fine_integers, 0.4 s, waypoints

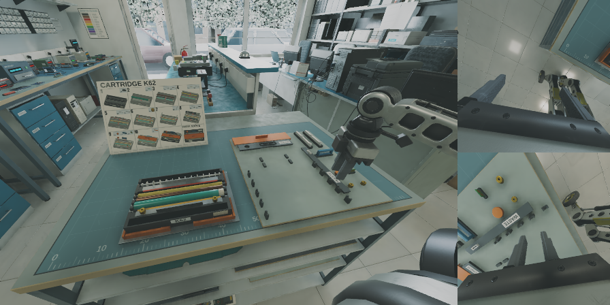R 298 -483 94, 1 0 -100, -81 58 0, 29. L 333 391 220, 0 0 -100, 0 -100 0, 110. Base. Head -25 37. Camera 119 -37 428, 72 -34 -60, -42 -91 0
29844,-48297,9426,-14307,27854,-1,2873,33347,39056,22022,31411,8,5,11000,0,0,0,-4373,6443

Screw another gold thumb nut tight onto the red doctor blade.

26864,-60668,7649,-12347,28902,-54,2873,33350,39056,22024,31418,7,5,11000,1,2,4,-4371,6443
